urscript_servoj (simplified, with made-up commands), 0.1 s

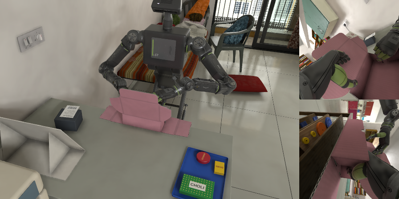R joints 18 39 -42 114 35 -29 -52, 495 -84 812, 82 7 -56, 3 98 17, 0, tips 12 44 121, 16 55 125, 6 45 63, -10 43 56, -22 42 51. L joints 43 46 -47 113 59 -38 4, 513 73 925, 34 -38 -86, -56 65 -52, 72, tips 15 -3 124, 22 -91 125, 4 -91 125, -13 -91 122, -26 -89 109. Torso joints 368. Base. Camera 1591 382 1703, -80 -25 -55, -31 95 3
right: servoj([0.3180, 0.6829, -0.7305, 1.9858, 0.6034, -0.5019, -0.9101])
right: rq_move(255)
right: set_thumb([0.012, 0.044, 0.121])
right: set_index([0.016, 0.055, 0.125])
right: set_middle([0.006, 0.045, 0.063])
right: set_ring([-0.010, 0.043, 0.056])
right: set_little([-0.022, 0.042, 0.051])
left: servoj([0.7584, 0.7982, -0.8283, 1.9717, 1.0262, -0.6638, 0.0719])
left: rq_move(63)
left: set_thumb([0.015, -0.003, 0.124])
left: set_index([0.022, -0.091, 0.125])
left: set_middle([0.004, -0.091, 0.125])
left: set_ring([-0.013, -0.091, 0.122])
left: set_little([-0.026, -0.089, 0.109])
set_torso([0.368])
set_base([0.000, 0.000, 0.0000])

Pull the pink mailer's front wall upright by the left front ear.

right: servoj([0.3127, 0.6809, -0.7512, 1.9526, 0.6061, -0.4849, -0.9264])
right: set_thumb([0.019, 0.070, 0.107])
right: set_index([0.023, 0.023, 0.106])
right: set_middle([0.007, 0.045, 0.063])
right: set_ring([-0.011, 0.042, 0.056])
right: set_little([-0.021, 0.041, 0.051])
left: servoj([0.7646, 0.7872, -0.8357, 1.9215, 1.0623, -0.6178, 0.0175])
left: rq_move(61)
left: set_index([0.021, -0.091, 0.125])
left: set_little([-0.028, -0.091, 0.109])
set_base([0.000, 0.000, 0.0003])
